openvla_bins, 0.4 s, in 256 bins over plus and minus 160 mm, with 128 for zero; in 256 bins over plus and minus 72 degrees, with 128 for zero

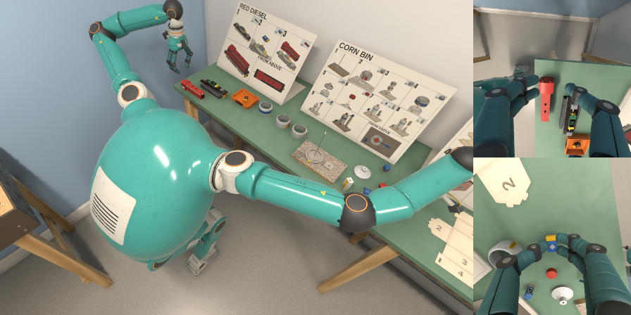R 541 150 776, -3 61 80, -91 31 -27, 10, tips 0 -14 145, 12 13 147, -12 14 146. L -243 -401 1097, -4 61 79, 67 -58 47, 40, tips 0 29 145, 12 -28 146, -12 -28 146. Base. Camera 1588, 4 -60 -80

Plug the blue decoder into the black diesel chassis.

131 108 104 128 128 128 0 128 128 128 128 128 127 128 127 128 128 128 128 128 128 128 81 128 128 128 128 128 128 128 128 128 128 128 128
